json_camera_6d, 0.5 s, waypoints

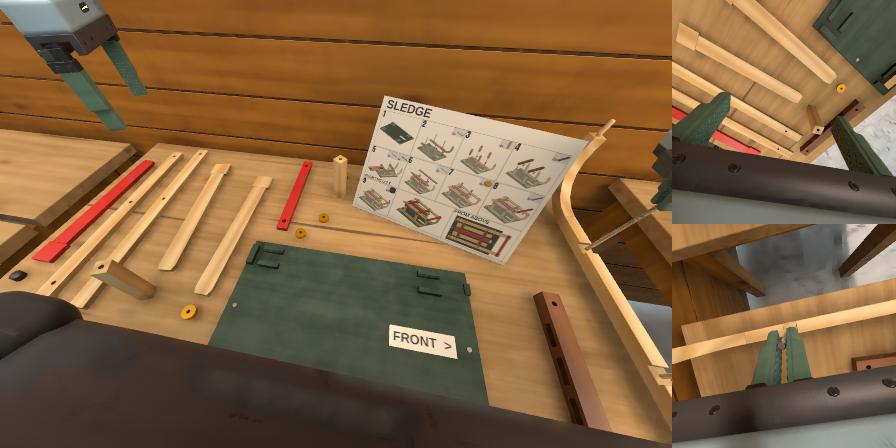R 607 -42 416, 37 62 69, -17 78 -61, 7. L -326 -189 351, 0 62 78, 25 76 -60, 110. Base. Head 10 52. Camera 513, 0 -61 -79
{"right": {"position": [0.607, -0.042, 0.416], "rotation": [0.915, -0.104, -0.390, -0.169, 0.778, -0.605], "gripper": 0.007}, "left": {"position": [-0.326, -0.189, 0.351], "rotation": [0.967, -0.197, 0.162, 0.255, 0.758, -0.600], "gripper": 0.110}, "base": [0.000, 0.000, 0.000], "head": [0.178, 0.910]}

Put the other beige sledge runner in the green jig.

{"right": {"position": [0.595, -0.155, 0.292], "rotation": [0.904, -0.065, -0.422, -0.224, 0.770, -0.598], "gripper": 0.000}, "left": {"position": [-0.327, -0.189, 0.351], "rotation": [0.967, -0.197, 0.162, 0.255, 0.759, -0.600], "gripper": 0.110}, "base": [0.000, 0.000, 0.000], "head": [0.178, 0.910]}
